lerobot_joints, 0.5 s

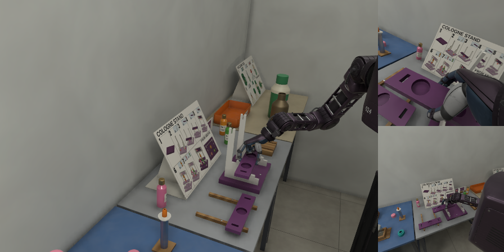R joints -3 35 -15 118 12 -65 66, 441 -206 156, 17 33 -93, 88 -47 -1, 52, tips 13 6 104, 20 71 106, 5 71 105, -8 34 48, -18 34 43. Torso joints 817. Base. Camera 807 890 816, -10 -90 -42, -100 9 4
{"j1.pos": -3.4, "j2.pos": 35.1, "j3.pos": -15.2, "j4.pos": 117.8, "j5.pos": 11.7, "j6.pos": -65.5, "j7.pos": 66.1, "grip.pos": 64, "thumb_x.pos": 12.6, "thumb_y.pos": 6.4, "thumb_z.pos": 104.4, "index_x.pos": 19.6, "index_y.pos": 70.8, "index_z.pos": 105.6, "middle_x.pos": 5.2, "middle_y.pos": 70.8, "middle_z.pos": 105.3, "ring_x.pos": -8.0, "ring_y.pos": 34.5, "ring_z.pos": 47.7, "little_x.pos": -18.0, "little_y.pos": 34.4, "little_z.pos": 42.8, "t1.pos": 816.9, "forward.pos": 0.0, "left.pos": 0.0, "turn_left.pos": 0.0}

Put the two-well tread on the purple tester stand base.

{"j1.pos": -26.0, "j2.pos": 46.4, "j3.pos": -3.2, "j4.pos": 115.4, "j5.pos": 17.0, "j6.pos": -43.6, "j7.pos": 67.7, "grip.pos": 46, "thumb_x.pos": 12.6, "thumb_y.pos": 17.2, "thumb_z.pos": 104.6, "index_x.pos": 19.1, "index_y.pos": 65.8, "index_z.pos": 105.5, "middle_x.pos": 5.2, "middle_y.pos": 65.4, "middle_z.pos": 104.4, "ring_x.pos": -9.0, "ring_y.pos": 35.5, "ring_z.pos": 46.7, "little_x.pos": -17.8, "little_y.pos": 35.0, "little_z.pos": 42.7, "t1.pos": 817.0, "forward.pos": 0.0, "left.pos": 0.2, "turn_left.pos": 0.0}
